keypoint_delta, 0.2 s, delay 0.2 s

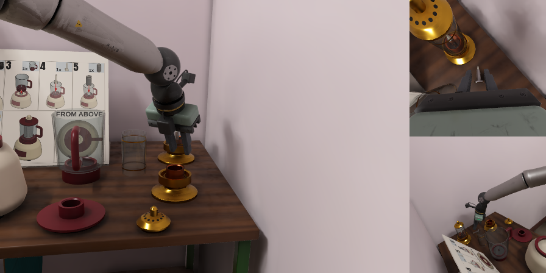R -44 290 868, 18 90 40, 92 0 -40, 29. Camera 1106, 2 29 96, 100 -5 0

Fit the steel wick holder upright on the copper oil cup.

R501509506501500499501500498
